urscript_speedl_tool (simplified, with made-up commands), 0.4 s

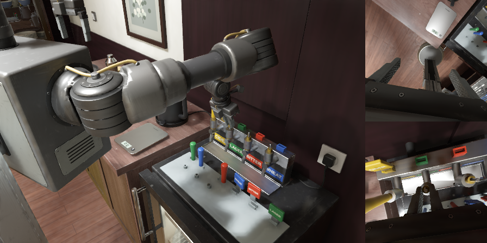R 167 568 887, 30 93 23, 60 0 -80, 15. L -385 207 931, 0 100 0, 87 0 -50, 110. Base. Camera 766, -2 53 85, 100 4 0

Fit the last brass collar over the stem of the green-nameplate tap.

right: speedl(in_tool([-0.009, 0.000, 0.021, 0.00, 0.00, 0.00]), a=5)
right: rq_move(228)
left: speedl(in_tool([0.000, 0.000, 0.000, 0.00, 0.00, 0.00]), a=5)
left: rq_move(0)
set_base([0.000, 0.000, 0.000])
